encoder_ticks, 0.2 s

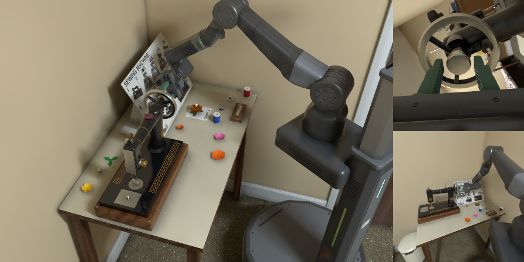R joints -19 73 55 81 101 161, 521 375 235, -55 84 0, -29 -19 -94, 44. Torso joints 531. Base. Camera -559 1095 1231, 58 -47 -67, -63 -77 0
1834,2875,2675,2971,3200,3884,44,531,0,0,2048

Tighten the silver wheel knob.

1832,2874,2676,2972,3199,3658,44,531,0,0,2048
